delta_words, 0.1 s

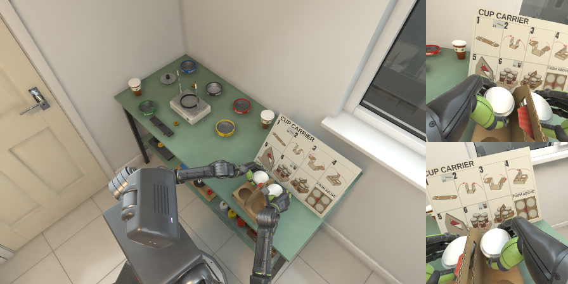R 245 1180 571, -16 69 70, 97 0 23, 60, tips 15 11 124, 21 86 125, 4 86 125, -13 82 121, -28 83 109. L 190 1182 641, 63 71 -33, -47 0 -88, 60, tips 16 -9 124, 21 -84 125, 5 -84 124, -12 -79 121, -27 -81 109. Base. Camera 1266, -2 81 59, 100 3 0

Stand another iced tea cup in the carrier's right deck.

R right 0 close 18t500508500i500495500m500498500r500498500 L up 1 tipaway 0 close 14t500492499i499505500m500502500r499502500l500499500
